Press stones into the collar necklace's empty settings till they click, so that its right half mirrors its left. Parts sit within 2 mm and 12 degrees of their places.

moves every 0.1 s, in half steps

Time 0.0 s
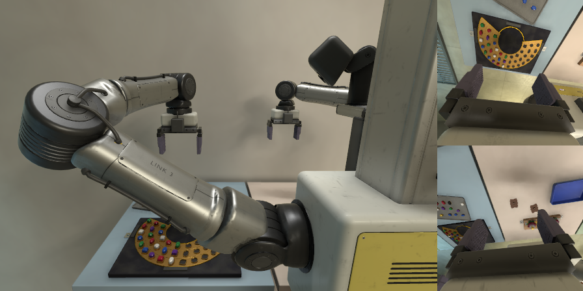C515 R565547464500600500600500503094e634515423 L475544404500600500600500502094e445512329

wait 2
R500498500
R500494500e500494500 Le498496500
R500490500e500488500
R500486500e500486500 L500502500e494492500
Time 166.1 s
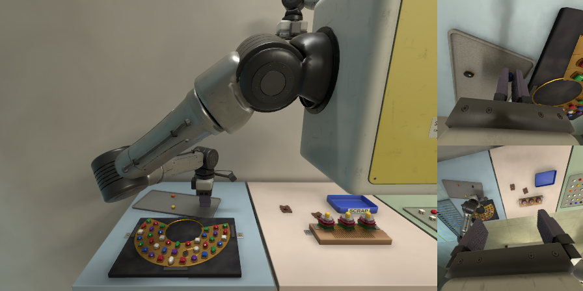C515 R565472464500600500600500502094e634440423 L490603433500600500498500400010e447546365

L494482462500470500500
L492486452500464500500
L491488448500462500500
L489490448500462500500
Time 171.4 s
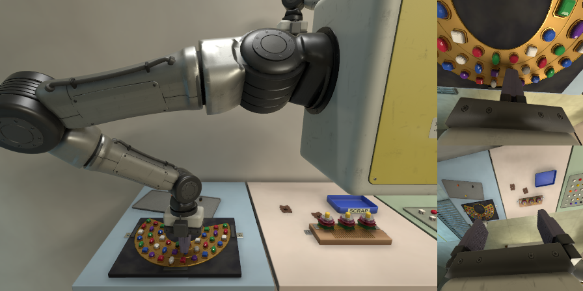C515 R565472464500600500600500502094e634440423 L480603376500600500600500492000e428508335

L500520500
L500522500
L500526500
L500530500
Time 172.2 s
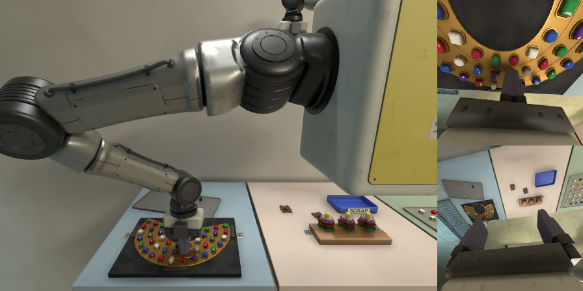C515 R565472464500600500600500502094e634441423 L480604376500600500600500491000e429510334

L488460509500500500540
L475456521500500500540
L464454534500500500540e502388590
L456444542500500500540e515374591
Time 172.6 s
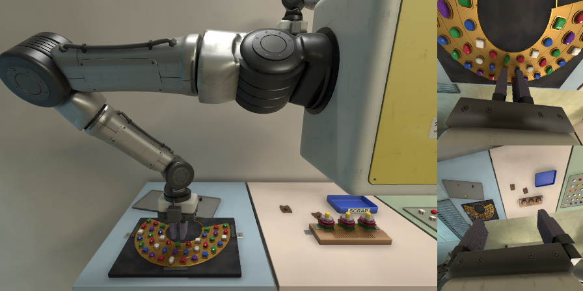C515 R565472464500600500600500503094e634440423 L474594381500600500600500491018e427491350

L446438547500500500540
L444438545500500500537
L450444541
L458450536
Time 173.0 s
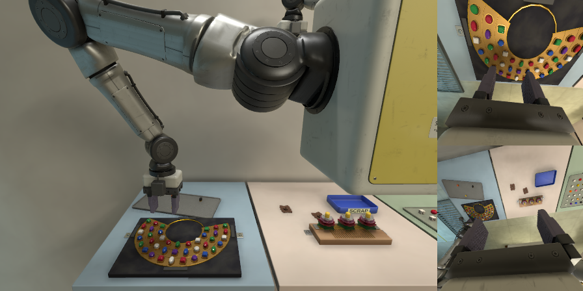C515 R565472464500600500600500502094e634440423 L463581390500600500600500492054e433465364

L469464528
L479476519
L490490508
hold
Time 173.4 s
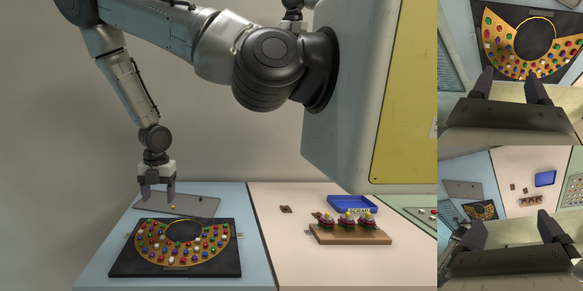C515 R565472464500600500600500502094e634440423 L459577394500600500600500491060e439455370

hold
hold
L500500500
hold
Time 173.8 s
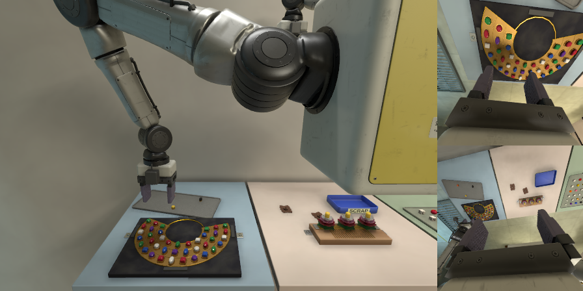C515 R565472464500600500600500502094e634440423 L459577394500600500600500491060e439455370

hold
hold
hold
hold
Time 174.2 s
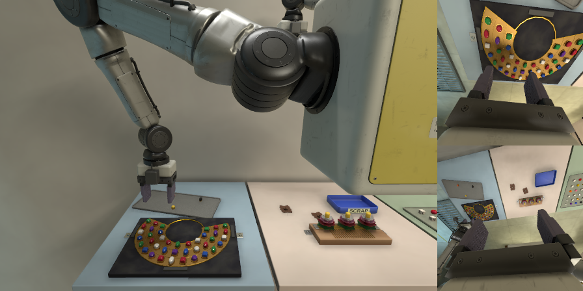C515 R565472464500600500600500502094e634440423 L459577394500600500600500491060e439455370

done
